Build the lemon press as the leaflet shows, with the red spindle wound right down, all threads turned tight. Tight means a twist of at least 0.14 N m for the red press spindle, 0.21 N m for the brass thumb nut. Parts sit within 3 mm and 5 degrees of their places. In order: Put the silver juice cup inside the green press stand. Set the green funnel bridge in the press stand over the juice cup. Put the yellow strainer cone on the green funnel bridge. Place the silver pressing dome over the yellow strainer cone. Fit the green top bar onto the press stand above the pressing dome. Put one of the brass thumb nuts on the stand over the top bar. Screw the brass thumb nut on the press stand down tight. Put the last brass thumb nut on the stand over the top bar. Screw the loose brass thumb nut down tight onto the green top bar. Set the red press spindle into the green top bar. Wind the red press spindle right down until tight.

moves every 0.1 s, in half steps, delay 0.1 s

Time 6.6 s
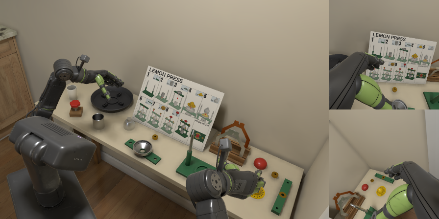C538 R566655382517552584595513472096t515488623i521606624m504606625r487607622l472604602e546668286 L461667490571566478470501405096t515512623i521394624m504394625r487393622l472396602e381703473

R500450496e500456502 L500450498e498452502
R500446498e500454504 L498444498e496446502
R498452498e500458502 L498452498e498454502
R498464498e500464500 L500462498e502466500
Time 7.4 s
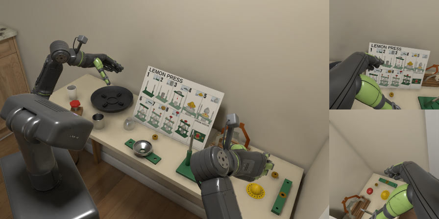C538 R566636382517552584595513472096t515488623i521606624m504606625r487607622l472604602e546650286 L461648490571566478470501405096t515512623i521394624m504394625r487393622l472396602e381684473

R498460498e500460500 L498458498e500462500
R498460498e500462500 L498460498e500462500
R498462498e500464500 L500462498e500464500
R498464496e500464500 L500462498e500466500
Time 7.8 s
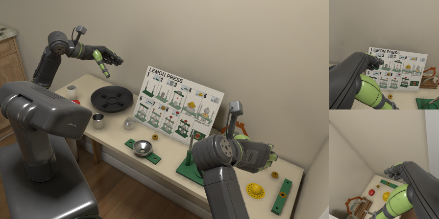C538 R566628382517552584595513472096t515488623i521606624m504606625r487607622l472604602e546642286 L461640490571567478470501405096t515512623i521394624m504394625r487393622l472396602e381675473

R498462496e500464500 L498460496e502464500
R500462496e500464498 L498462496e502466498
R500472498e498466496 L498472496e504476497
R498484498 L498484498e502488496
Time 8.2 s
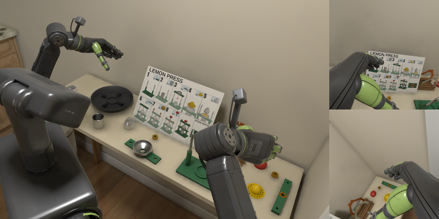C538 R566620382517552584595513472096t515488623i521606624m504606625r487607622l472604602e546634286 L461632490571566478470501405096t515512623i521394624m504394625r487393622l472396602e381668473

R498496496
L498498496
hold
hold
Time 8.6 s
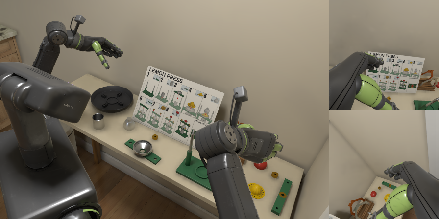C538 R566620382517552584595513472096t515488623i521606624m504606625r487607622l472604602e546631285 L461632490571566478470501405096t515512623i521394624m504394625r487393622l472396602e381667473

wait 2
Li501500500r500513502l500503502
Li502500500m501500500r501546492l502524507
Li502500500m502500500r502561468l506556494
Lr502549450l507561465
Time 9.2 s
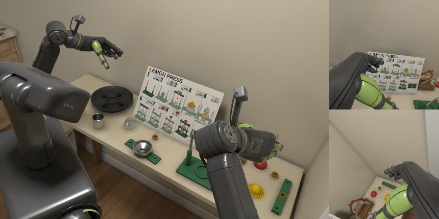C538 R566620382517552584595513472096t515488623i521606624m504606625r487607622l472604602e546631285 L461632490571566478470501405096t515512623i522395624m504394625r488412623l472403606e381666473

Lr502521458l504537454
Ll501509465
Ll500500488
Lr500500495l501499495
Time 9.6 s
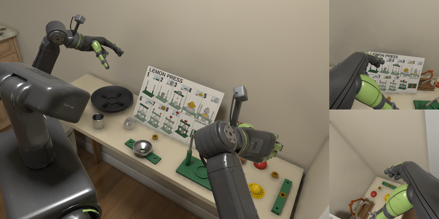C538 R566620382517552584595513472096t515488623i521606624m504606625r487607622l472604602e546631285 L461632490571566478470501405096t515512623i523394624m506394625r490460572l478462565e381666473

L498498498502500500500r500500498
L500504498507504505500r500500498
L500512498518510514500r500500498e484490496
L500518498530514522500e473480493
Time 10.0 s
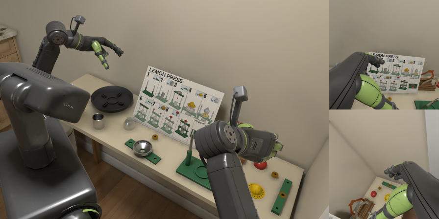C538 R566620382517552584595513472096t515488623i521606624m504606625r487607622l472604602e546631285 L461632490570568479469502405096t515512623i523394624m506394625r490461568l479461560e381667473

L502524498537520529500r500499499e472474495
L504530498544526533500e471470492
L508534499548532540500e470466494
L510536497549536542500e474458495
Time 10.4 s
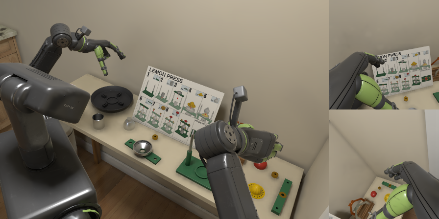C538 R566620382517552584595513472096t515488623i521606624m504606625r487607622l472604602e546632285 L461639491552585490453518414096t515512623i523394624m506394625r490460567l479461560e375662471

L513536495548538540500e480460496
L515534494544538537500e486464498
L515528494538534533500e494466501
L513522493531528528500
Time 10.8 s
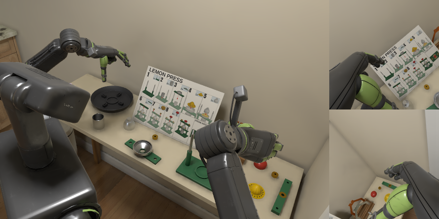C538 R566620382517552584595513472096t515488623i521606624m504606625r487607622l472604602e546631285 L463647492525596511426526439096t515512623i523394624m506394625r490460567l479461560e371653471

L509514493520520518500
L503508494509512509500
hold
L498498498
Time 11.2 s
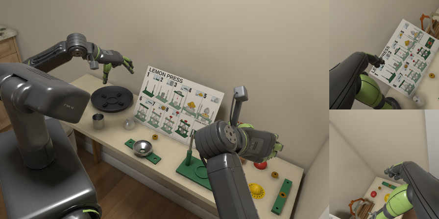C538 R566620382517552584595513472096t515488623i521606624m504606625r487607622l472604602e546631285 L465652491514596523413523456096t515512623i523394624m506394625r490460567l479461560e371649471

hold
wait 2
L498498498502500500500
L498496496
L499494494
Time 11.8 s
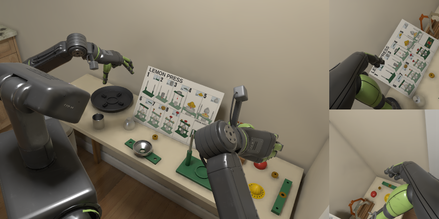C538 R566620382517552584595513472096t515488623i521606624m504606625r487607622l472604602e546631285 L464652491514596523413523456096t515512623i523394624m506394625r490460567l479461560e371649471

hold
hold
L498498498
Lt500497501i500504501m500503500
L492512503t500488501i500508501m500512500
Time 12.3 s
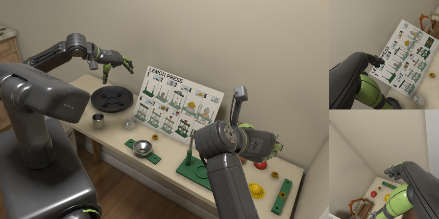C538 R566620382517552584595513472096t515488623i521606624m504606625r487607622l472604602e546631285 L464651491514596524413523456096t515512623i523395624m506394625r490460567l479461560e371649471

L483532510500502502500t500489501
L474556519500504504500t500495500i501505500m500505500
L465572526501506506500t500499500m500501500e477570469
L460582530503506506500t500491501i500506501m500505500r500500498l500500498
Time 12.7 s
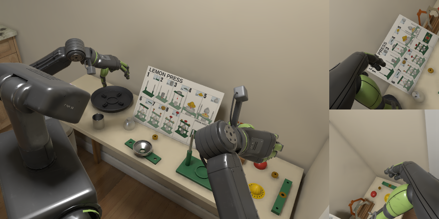C538 R566620382517552584595513472096t515488623i521606624m504606625r487607622l472604602e546631285 L461660494512596523412522458083t515502624i524403625m506404625r490460567l479461560e370657469

L460584530503506504500t500497500i500501500m500501500r500500499l500500499
L460584530503506504500t500501500i500501500l500500501
L460584530503506504500r500500501l500500501
L460584530503506504500
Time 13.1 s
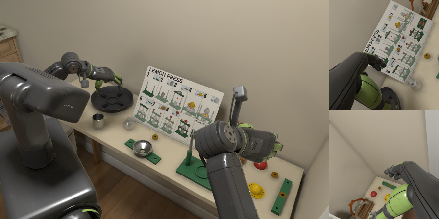C538 R566620382517552584595513472096t515488623i521606624m504606625r487607622l472604602e546631285 L452678501510596525409519463079t515499625i524406626m506406625r490460566l479461559e365673460

L460584530503506506500e483536458
L460584530503506506500e481526459
L458584529503506506500
L460584530503504508500
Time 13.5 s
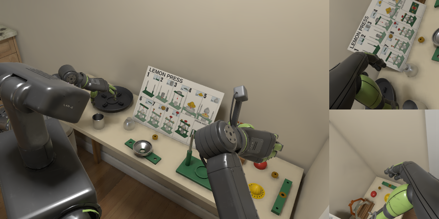C538 R566620382517552584595513472096t515488623i521606624m504606625r487607622l472604602e546631285 L444697508508596526407517467080t515501625i524406626m506405625r490460566l479461560e361682450

L464584528503504512500
L469580524502502516500
L473572521502500520500
L482556514502500518500
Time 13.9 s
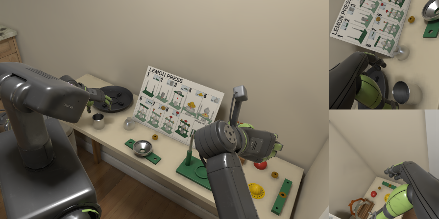C538 R566620382517552584595513472096t515488623i521606624m504606625r487607622l472604602e546631285 L436715514499596527405507470080t515501625i524406626m506405625r490460566l479461560e360684446

L491540507503500512500
L496522502501500506500
hold
hold
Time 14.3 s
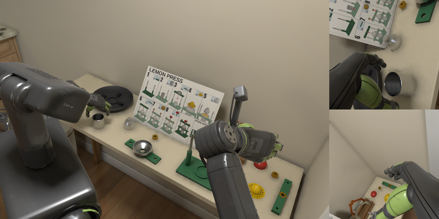C538 R566620382517552584595513472096t515488623i521606624m504606625r487607622l472604602e546631285 L434723516491596528405500470080t515501625i524406626m506405625r490460566l479461560e360684447

hold
L500510498t500496500i500504500m500505500
L500524498
L498532498502498500500i500504500
L498530498t500498500i500501500
